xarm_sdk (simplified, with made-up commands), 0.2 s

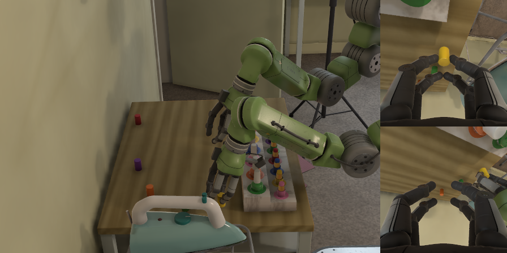R 541 92 154, 44 17 -88, -36 93 0, 27, tips 19 -21 146, 18 22 146, -18 21 146, -18 -21 146. L 550 236 68, 35 4 -94, -10 100 1, 16, tips 18 17 147, 18 -16 147, -18 -8 144, -18 7 144. Base. Camera 530 1343 946, 6 -85 -52, -100 -4 -5
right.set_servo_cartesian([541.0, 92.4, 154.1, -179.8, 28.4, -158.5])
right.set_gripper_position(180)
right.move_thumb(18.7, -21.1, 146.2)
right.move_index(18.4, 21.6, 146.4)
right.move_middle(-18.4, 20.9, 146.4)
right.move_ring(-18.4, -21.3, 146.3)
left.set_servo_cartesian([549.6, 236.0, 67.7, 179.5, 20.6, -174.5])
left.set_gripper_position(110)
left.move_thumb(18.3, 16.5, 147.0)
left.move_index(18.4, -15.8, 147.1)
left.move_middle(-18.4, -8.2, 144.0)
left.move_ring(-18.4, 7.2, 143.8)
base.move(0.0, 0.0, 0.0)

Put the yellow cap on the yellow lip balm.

right.set_servo_cartesian([592.2, 90.9, 149.7, -179.9, 32.2, -160.6])
right.set_gripper_position(182)
right.move_thumb(18.7, -21.2, 146.2)
right.move_index(18.4, 21.7, 146.3)
right.move_middle(-18.4, 20.4, 146.1)
right.move_ring(-18.4, -21.4, 146.2)
left.set_servo_cartesian([525.2, 218.4, 110.9, 179.5, 20.6, -170.0])
left.set_gripper_position(9)
left.move_thumb(18.3, 9.0, 144.4)
left.move_index(18.4, -3.8, 143.1)
left.move_middle(-18.4, -7.2, 143.0)
left.move_ring(-18.4, 5.2, 142.8)
base.move(-0.1, 0.2, 0.0)
